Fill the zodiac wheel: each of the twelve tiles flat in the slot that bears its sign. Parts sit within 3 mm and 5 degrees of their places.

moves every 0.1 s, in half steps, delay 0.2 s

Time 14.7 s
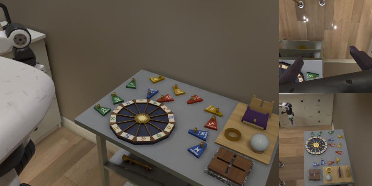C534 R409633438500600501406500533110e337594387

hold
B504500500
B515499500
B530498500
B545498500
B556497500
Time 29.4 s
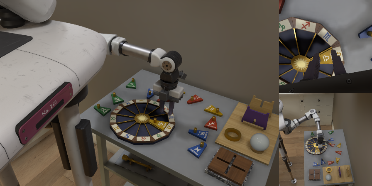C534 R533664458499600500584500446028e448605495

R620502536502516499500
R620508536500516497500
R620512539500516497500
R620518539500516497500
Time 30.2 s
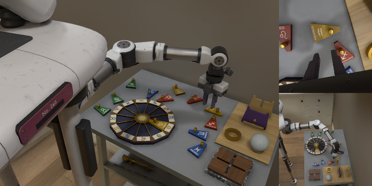C534 R580667472499600498570499429028e488611482

R530510512500504497500
R512506505
hold
hold
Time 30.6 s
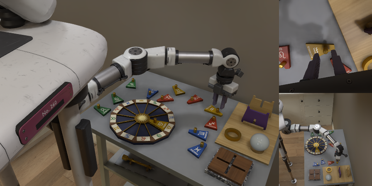C534 R589670475500600498567499426028e499614473

hold
hold
R500516500
R500532500500502500500
R500540500
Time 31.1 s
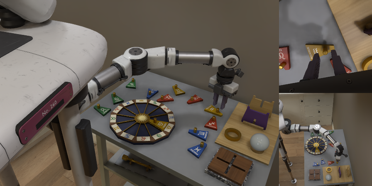C534 R590670475500600499567499426028e499614473

R500532500
R500518500
hold
hold
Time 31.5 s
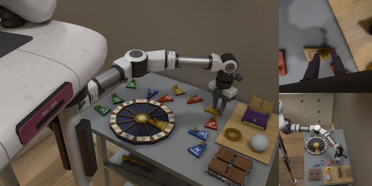C534 R590676475500600499566499425028e499618474

R500500500500500500473
hold
hold
hold
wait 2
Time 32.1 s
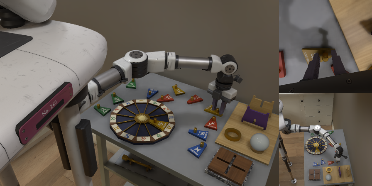C534 R590677475500600499566499425025e499618474

hold
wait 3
R500470500
R497442500
R484428500500504500500
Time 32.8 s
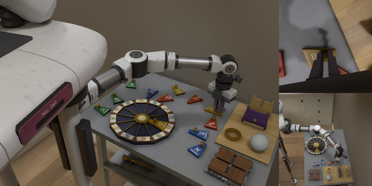C534 R590677475500600499566499425012e499618474

R463442499501508502500
R438462499500514500500
R413480501498520501500e419492559
R393490502498526501500
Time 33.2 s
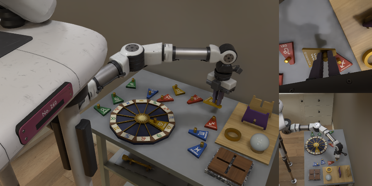C534 R585664475500600500564499423012e496612475

R385492501498528501500
R378494499498528501500
R378496499498530501500
R378498499498530501500
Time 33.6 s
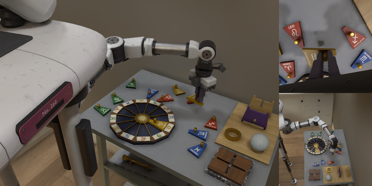C534 R564662476501600500549499413012e477610488

R379500501498530501500
R378504499498530501500
R378506499498530501500
R378510499498528501500
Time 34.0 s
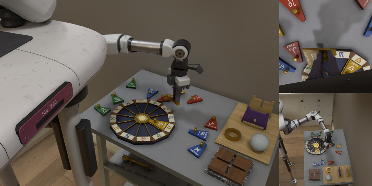C534 R540661476501600500530500405012e454609495

R382512501498528501500e385520498
R399512500498524501500e400524494
R423510501498520501500
R450508499500512500500
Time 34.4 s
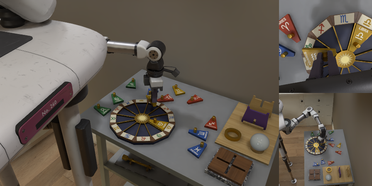C534 R516663477501600500511500401012e430611497

R470506501500508500500
R486502501
R493502501
hold
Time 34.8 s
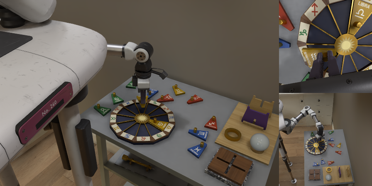C534 R506665477501600500503500400012e418614495

hold
hold
R500524500
R498544501
R498544501
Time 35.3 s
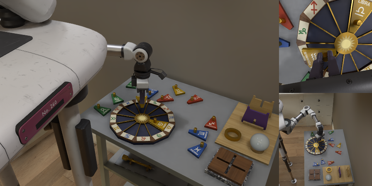C534 R506665477501600500503500400012e417614495

R500524500
R500516500
R500516500
R500512500
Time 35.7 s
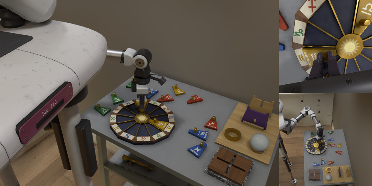C534 R506672477501600500503500400012e416617495

hold
hold
R500502500500500500516
hold
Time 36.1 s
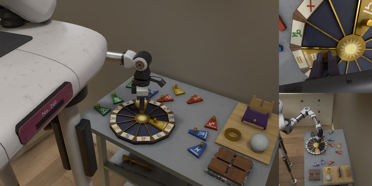C534 R506674477501600500503500400012e416618495

hold
hold
hold
hold
hold
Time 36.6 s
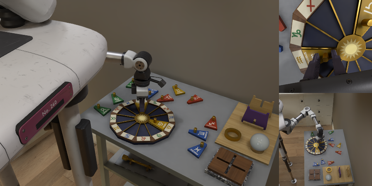C534 R506674477501600500503500400028e416618495

hold
R500478500
R498458501
R490454510500496500500
R475466520500490500500
R456478538500482500500
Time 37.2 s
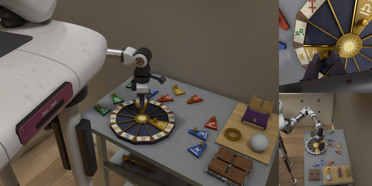C534 R505669477501600500503500400028e416616495

R439486552500476500500
R427494562500470500500
R419500569501466502500e422512468
R416510571501466502500e421514464
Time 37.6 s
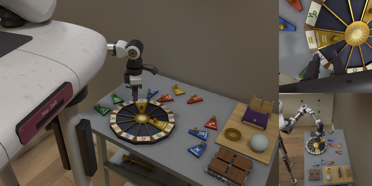C534 R496665485501600500516500401028e407614492

R418516570500466500500e431516463
R428518561500470500500
R443518547501476502500
R463514530501486502500
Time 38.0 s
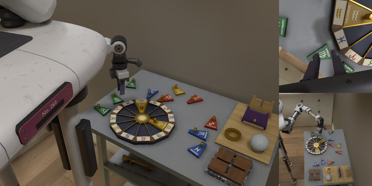C534 R480667499501600500539500408028e392616485

R478510518500492500500
hold
hold
R501500502
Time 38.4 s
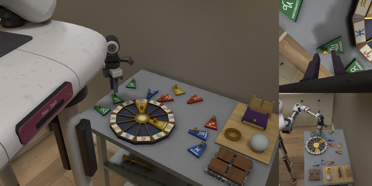C534 R473669505501600500548500412028e385618481

hold
R500500500
R500510500
R500526500
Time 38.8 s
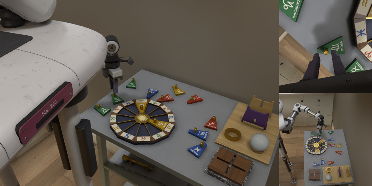C534 R473669506501600500548500412028e385618481

R500536500
R500534500
R500524500
hold
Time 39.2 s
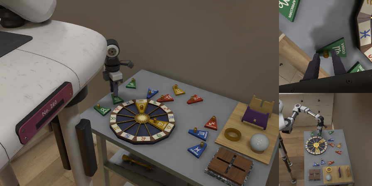C534 R473675506501600500548500412028e385620481

hold
hold
R500500500500500500473
hold
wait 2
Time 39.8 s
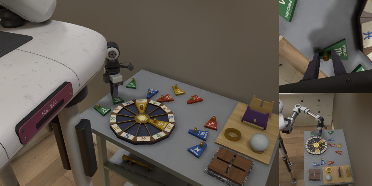C534 R473677506501600500548500412028e385621481

hold
hold
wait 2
R500470500
R503442497
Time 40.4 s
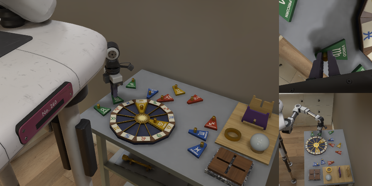C534 R473677506501600500548500412012e385621481

R510432487
R521442472
R536460452498498501500
R549476434
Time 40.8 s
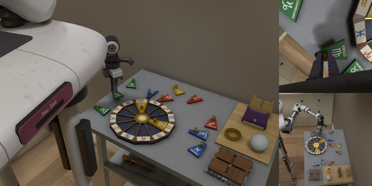C534 R473668505501600501548500412012e386617481

R562488418500498500500
R569490410500496500500
R571494406
R569496405e576488533
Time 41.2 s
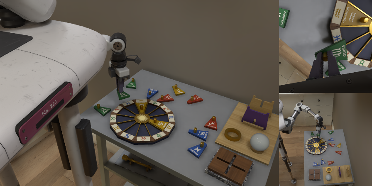C534 R482662492500600500549500413012e392612485

R569500405499498498500
R571504406499496498500
R571508406
R567512409500498500500
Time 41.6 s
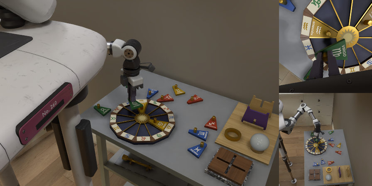C534 R496661473500600500551500414012e408608491

R558512422500498500500
R544510441
R529508463499498498500
R518506478
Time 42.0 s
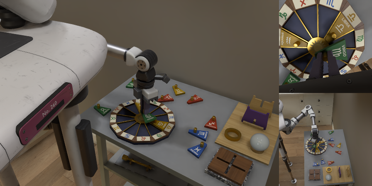C534 R510663455500600501552501415012e429604495

R510504490
hold
R502500499
hold
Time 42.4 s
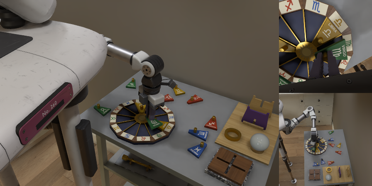C534 R514665449501600500553500415012e436604496

hold
R498524501
R498546501
R499544498
R499524498
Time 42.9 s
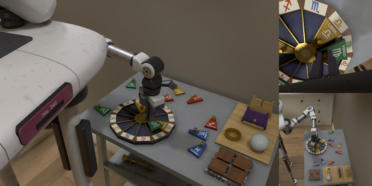C534 R514668449501600500553500415012e436605496

R499516498
R500516500
R500512500
hold
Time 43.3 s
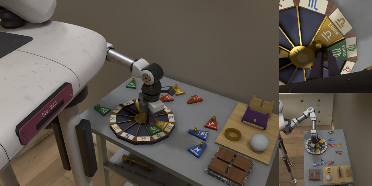C534 R514673449501600500553500415012e436608496

hold
R500502500500500500516
hold
hold
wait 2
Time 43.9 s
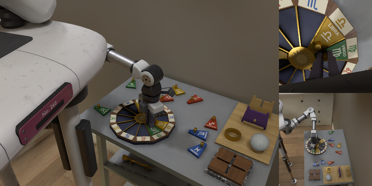C534 R514674449501600500553500415012e437608496

hold
hold
hold
R500478500
R503458500e500486497
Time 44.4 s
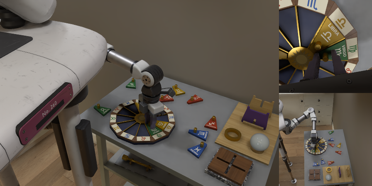C534 R514674449501600500553500415028e437608496

R517454499500494500500
R533466496500486500500
R560480495500476500500
R580486491500468500500
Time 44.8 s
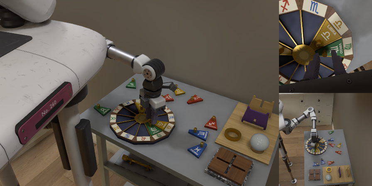C534 R516667449501600500555499417028e437606496

R601494487500462500500
R611500487500456500500
R615510486500454500500
R612516486500456500500
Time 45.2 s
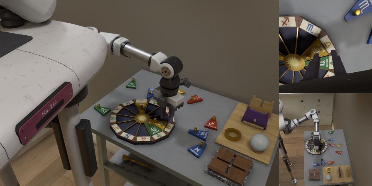C534 R533665447500600500573499431028e452603494

R596520488502462499500
R578520491502470499500
R550516495502480499500
R529510497500488500500
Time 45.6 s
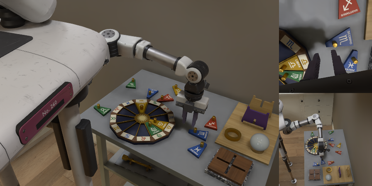C534 R554668444500600500589500455028e473603488

R513504500
hold
hold
hold
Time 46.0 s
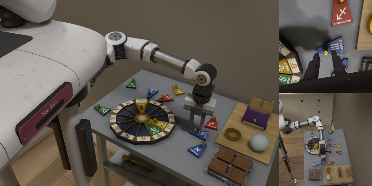C534 R559670443499600499592500462028e479604485

R500518500
R500534500
R500540500
R500530500
R498516501
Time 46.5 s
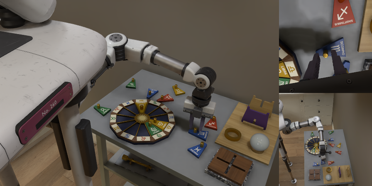C534 R559674443500600500592500462028e480605485

hold
R500500500
R500500500499500498473
hold
R500500500
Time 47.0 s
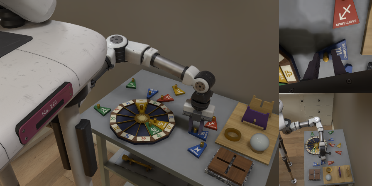C534 R559677443500600500592500462028e480607486

hold
hold
hold
hold
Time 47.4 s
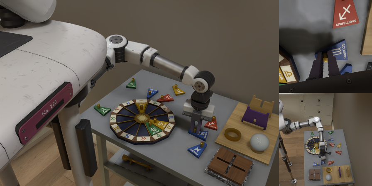C534 R559677443500600499592499462012e479608486

hold
R500470500
R498442501e493476498
R488430507502496499500e481470502
R472444513500490500500
R449462526500484500500
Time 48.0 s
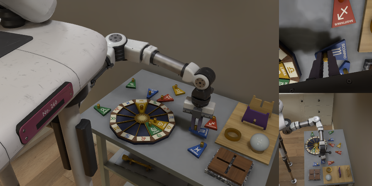C534 R559671443501600499592499462012e479605486

R430478534500478500500
R415488541500472500500
R406494546500470503500
R401502547500470503500
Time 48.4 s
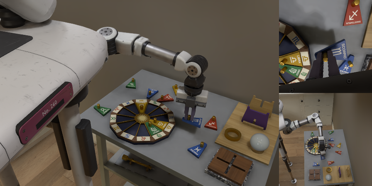C534 R550663448501600500596499471012e468600489

R403508546498470501500e395498516
R418510539500474500500e408504511
R437510531500480500500
R461508519500486500500
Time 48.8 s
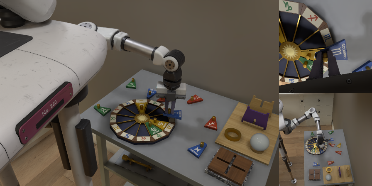C534 R531663457501600500600499492012e448598493

R479504512
R489504506500496503500
R494502502
hold
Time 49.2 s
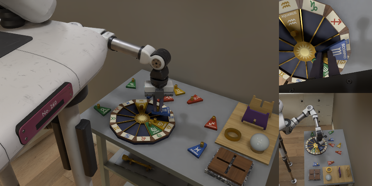C534 R522664462501600500600499503012e436598494

R500500500
hold
hold
R500524500
R500546500500500497500
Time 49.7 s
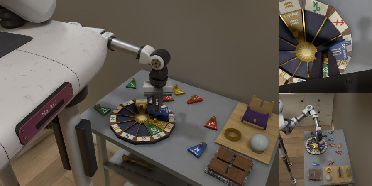C534 R521665462500600500600500504012e436598494

R500544500
R501524502
R500516500
R500516500
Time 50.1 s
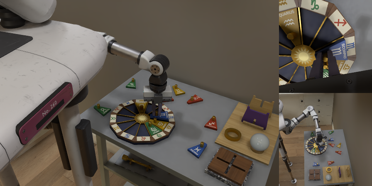C534 R521671462501600500600499504012e437601495

R500512500
hold
hold
R500502500500500500516
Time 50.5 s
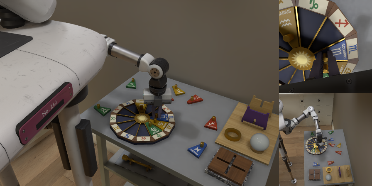C534 R521674462501600500600499504012e437602495

hold
hold
R500502500
hold
hold
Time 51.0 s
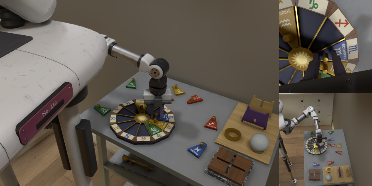C534 R521674462501600500600499504028e437602495

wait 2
R500478500
R500458503500498500500
R498454517500488500500
R495466535500476500500
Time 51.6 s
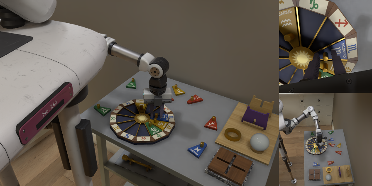C534 R521672463501600500600499504028e437602495

R492478563498458501500
R489486584500442500500
R487494604500428500500
R486500612500422500500
